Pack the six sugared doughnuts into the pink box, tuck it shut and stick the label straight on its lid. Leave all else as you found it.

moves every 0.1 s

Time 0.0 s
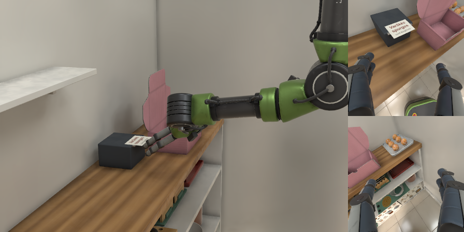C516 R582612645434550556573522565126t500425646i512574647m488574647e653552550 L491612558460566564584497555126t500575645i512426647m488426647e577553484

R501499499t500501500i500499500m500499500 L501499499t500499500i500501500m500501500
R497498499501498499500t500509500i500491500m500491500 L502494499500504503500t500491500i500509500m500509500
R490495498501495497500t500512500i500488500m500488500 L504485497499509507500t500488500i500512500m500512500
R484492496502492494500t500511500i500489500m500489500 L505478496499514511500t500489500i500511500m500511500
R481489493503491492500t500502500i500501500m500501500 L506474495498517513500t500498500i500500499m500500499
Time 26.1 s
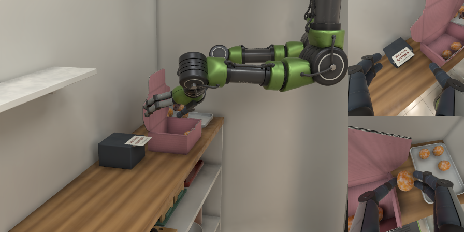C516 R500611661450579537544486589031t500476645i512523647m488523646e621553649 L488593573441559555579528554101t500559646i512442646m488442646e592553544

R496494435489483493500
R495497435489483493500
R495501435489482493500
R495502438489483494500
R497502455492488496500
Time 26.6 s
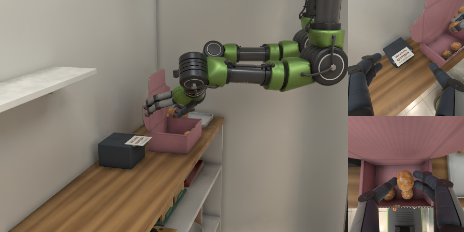C516 R498610634452587513521497598031t500476645i512523647m488523646e614553649 L488593572441559555579528554101t500559646i512442646m488442646e592553544

hold
R500500491
R501499498499499500500
hold
hold
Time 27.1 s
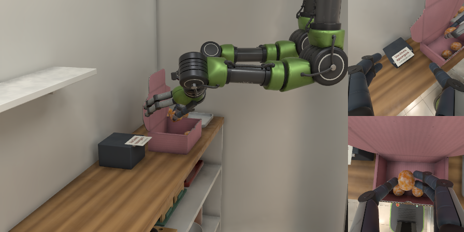C516 R497610628453588507515501599031t500476645i512523647m488523646e612553649 L488593572441559555579528554101t500559646i512442646m488442646e592553544

R500516500
R500533501500499500500
R501545501
R501546501
R502539501
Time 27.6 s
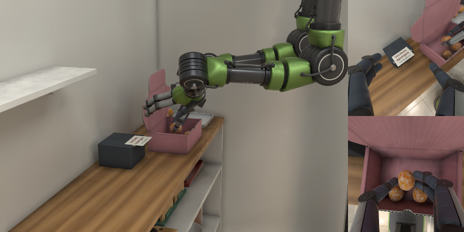C516 R497623628453588506514501599031t500476645i512523647m488523646e609553649 L488593572441559555579528554101t500559646i512442646m488442646e592553544

R501530501
R502518500t500499500i500501500m500501500
Rt500495500i500505500m500505500
R501502500t500492500i500508500m500508500
hold
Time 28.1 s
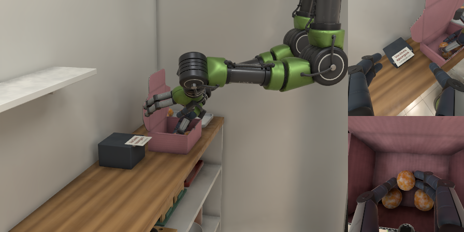C516 R497631628453588506514501599038t500472645i512527647m488527646e607553649 L488593572441559555579528554101t500559646i512442646m488442646e592553544

hold
hold
hold
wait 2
R501478500
R502458503t500497500i500503500m500503500
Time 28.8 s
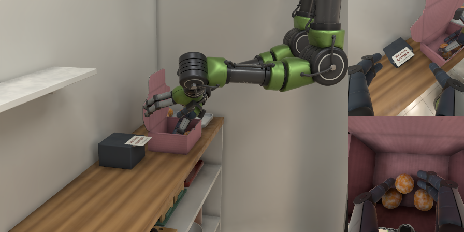C516 R497631628453588506514501599047t500468645i512531647m488531646e607553649 L488593572441559555579528554101t500559646i512442646m488442646e592553544

R504451519503503501500
R507458537507506503500m500502500
R509470553509509505500
R509478560510510506500
R510485564510511506500
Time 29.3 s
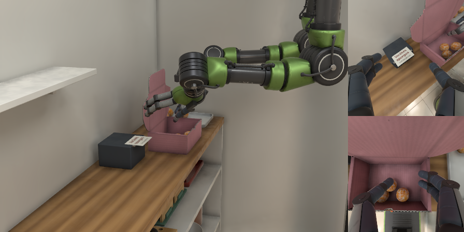C516 R499614640451586515521495598052t500465645i512534647m488534646e616553650 L488593572441559555579528554101t500559646i512442646m488442646e592553544

R510490566510512507500
R510495566510512507500
R511499566509512507500
R511503566508512507500
R512507566507513507500
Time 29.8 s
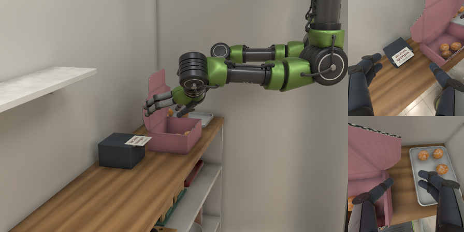C516 R503611670447577535539485591052t500465645i512534647m488534646e623553649 L488593572441559555579528554101t500559646i512442646m488442646e592553544

R512510566506513507500
R511512565505513507500
R512514565504513508500
R512514561504512508500
R509510544503509506500
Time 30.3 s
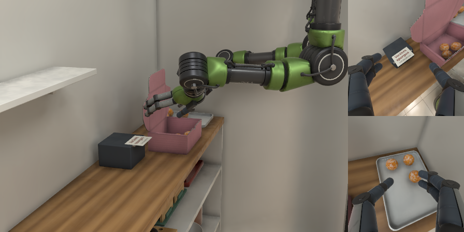C516 R507616695447570548554484583052t500465645i512534647m488534646e622553648 L488593573441559555579528554101t500559646i512442646m488442646e592553544

R506506524
hold
hold
hold
hold
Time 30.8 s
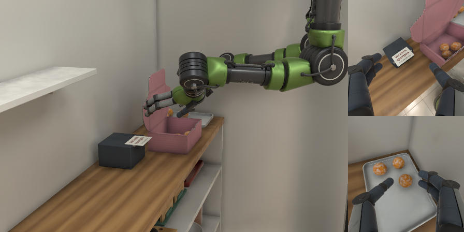C516 R509618704447567553560484579052t500465645i512534647m488534646e622553649 L488593572441559555579528554101t500559646i512442646m488442646e592553544

R497518505
R494535510
R493541511
R495533508
R498519504
